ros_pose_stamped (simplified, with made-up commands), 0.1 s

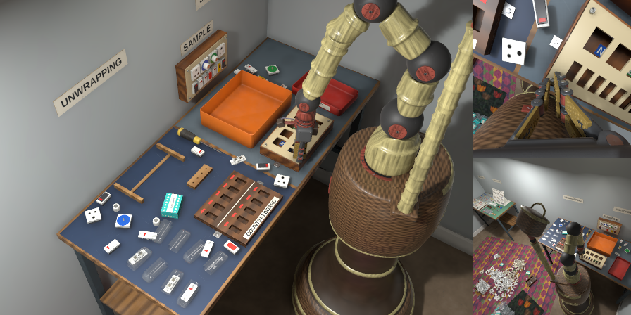R 325 -44 65, 1 0 -100, 19 -98 0, 8. Base. Camera 248 1228 1474, 16 -64 -75, -97 -24 0
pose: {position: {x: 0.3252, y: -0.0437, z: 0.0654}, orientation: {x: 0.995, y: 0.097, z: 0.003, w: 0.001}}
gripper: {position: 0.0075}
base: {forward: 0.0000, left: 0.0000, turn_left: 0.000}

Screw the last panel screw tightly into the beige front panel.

pose: {position: {x: 0.3262, y: -0.0433, z: 0.0642}, orientation: {x: 0.998, y: 0.065, z: 0.007, w: 0.002}}
gripper: {position: 0.0000}
base: {forward: 0.0000, left: -0.0003, turn_left: 0.000}
